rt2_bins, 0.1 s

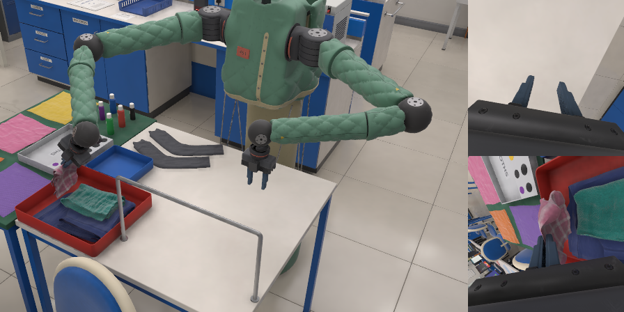R 895 -369 170, 0 -61 -80, 0 80 -61, 3. L 631 278 171, -1 0 -100, 0 100 0, 44. Base. Camera 1940 863 1242, -74 -38 -56, -48 87 4

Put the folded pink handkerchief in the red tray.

0 128 135 121 129 128 128 255 128 128 128 128 128 128 153 128 128 128
